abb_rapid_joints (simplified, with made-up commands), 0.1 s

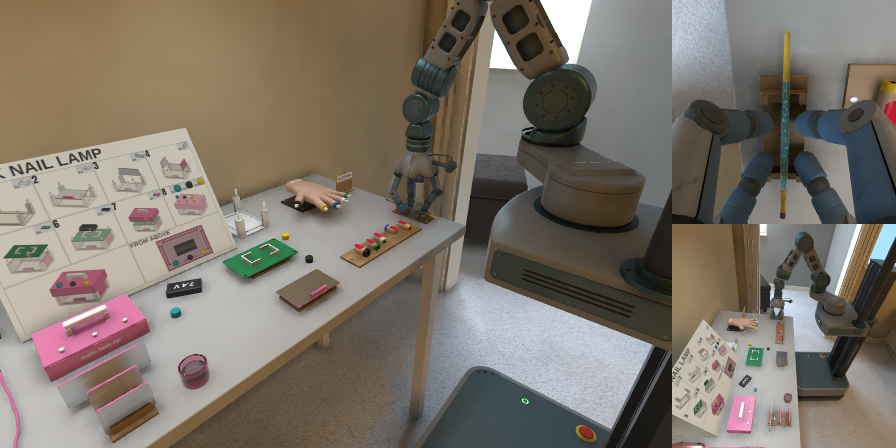R joints 50 -56 28 132 0 19 -36, 449 -101 28, 0 0 -100, 76 66 0, 35, tips 0 -27 157, 27 0 158, 0 27 158, -27 0 157. Torso joints 581. Base. Camera -12 731 468, 59 -66 -46, -75 -66 -3
MoveAbsJ [50.4,-55.8,28.1,132.5,0.0,19.4,-35.5], v10, fine, tool0;
g_MoveTo 34.5;
Set_thumb [0.0,-26.7,157.5];
Set_index [26.7,0.0,157.6];
Set_middle [0.0,26.8,157.6];
Set_ring [-26.7,0.0,157.3];
Set_torso [581.3];
Set_base [0.0,0.0,0.0];

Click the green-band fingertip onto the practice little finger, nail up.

g_MoveTo 34.4;
Set_thumb [0.0,-27.3,157.5];
Set_index [26.1,0.0,157.7];
Set_middle [0.0,26.7,157.7];
Set_ring [-26.5,0.0,157.6];
Set_base [0.2,0.0,0.0];
